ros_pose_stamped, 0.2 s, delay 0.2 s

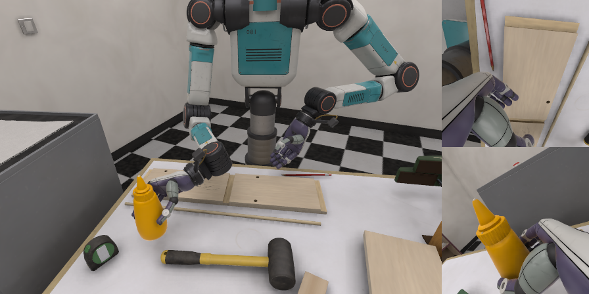R 550 -232 123, 90 -14 -42, -15 -99 0, 53, tips 16 15 122, 20 81 123, 4 84 123, -13 82 120, -28 79 107. L 247 66 118, 66 -70 -27, 32 -7 95, 61, tips 15 -10 122, 21 -86 123, 4 -86 123, -13 -86 120, -27 -87 105. Camera 933 46 555, -84 -20 -50, -20 98 -5
right_pose: {position: {x: 0.5496, y: -0.2322, z: 0.1231}, orientation: {x: 0.840, y: -0.064, z: 0.538, w: 0.041}}
right_gripper: {position: 0.0531}
right_thumb: {thumb_x: 0.0161, thumb_y: 0.0147, thumb_z: 0.1224}
right_index: {index_x: 0.0202, index_y: 0.0813, index_z: 0.1227}
right_middle: {middle_x: 0.0037, middle_y: 0.0843, middle_z: 0.1233}
right_ring: {ring_x: -0.0127, ring_y: 0.0824, ring_z: 0.1197}
right_little: {little_x: -0.0279, little_y: 0.0791, little_z: 0.1070}
left_pose: {position: {x: 0.2467, y: 0.0656, z: 0.1175}, orientation: {x: 0.712, y: 0.360, z: 0.171, w: 0.578}}
left_gripper: {position: 0.0611}
left_thumb: {thumb_x: 0.0153, thumb_y: -0.0095, thumb_z: 0.1217}
left_index: {index_x: 0.0212, index_y: -0.0856, index_z: 0.1231}
left_middle: {middle_x: 0.0039, middle_y: -0.0857, middle_z: 0.1227}
left_ring: {ring_x: -0.0125, ring_y: -0.0865, ring_z: 0.1197}
left_little: {little_x: -0.0275, little_y: -0.0870, little_z: 0.1049}

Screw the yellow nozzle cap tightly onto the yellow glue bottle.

right_pose: {position: {x: 0.5589, y: -0.2490, z: 0.1246}, orientation: {x: 0.837, y: -0.110, z: 0.532, w: 0.070}}
right_gripper: {position: 0.0384}
right_thumb: {thumb_x: 0.0181, thumb_y: 0.0547, thumb_z: 0.1064}
right_index: {index_x: 0.0202, index_y: 0.0558, index_z: 0.1188}
right_middle: {middle_x: 0.0038, middle_y: 0.0715, middle_z: 0.1213}
right_ring: {ring_x: -0.0117, ring_y: 0.0746, ring_z: 0.1193}
right_little: {little_x: -0.0278, little_y: 0.0791, little_z: 0.1075}
left_pose: {position: {x: 0.2161, y: 0.0679, z: 0.1171}, orientation: {x: 0.676, y: 0.344, z: 0.186, w: 0.624}}
left_gripper: {position: 0.0614}
left_thumb: {thumb_x: 0.0154, thumb_y: -0.0094, thumb_z: 0.1216}
left_index: {index_x: 0.0203, index_y: -0.0853, index_z: 0.1231}
left_middle: {middle_x: 0.0039, middle_y: -0.0862, middle_z: 0.1224}
left_ring: {ring_x: -0.0125, ring_y: -0.0857, ring_z: 0.1189}
left_little: {little_x: -0.0274, little_y: -0.0871, little_z: 0.1048}
